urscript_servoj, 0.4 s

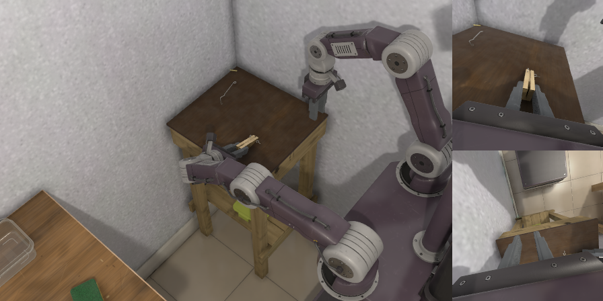R joints 3 21 99 0 60 -3, 429 -205 906, 0 0 -100, -1 100 0, 29. L joints 2 80 44 65 72 60, 592 -19 783, 6 -86 -50, -100 -7 0, 21. Torso joints 541. Camera -143 733 2053, 47 -43 -77, -74 -66 -8
servoj([0.0468, 0.3632, 1.7232, -0.0031, 1.0538, -0.0507]) # right
rq_move(188) # right
servoj([0.0372, 1.3909, 0.7684, 1.1377, 1.2624, 1.0539]) # left
rq_move(206) # left
set_torso([0.541])

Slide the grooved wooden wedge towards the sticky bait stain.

servoj([0.0533, 1.3286, 0.9155, 1.0816, 1.3396, 0.9233]) # left
rq_move(254) # left
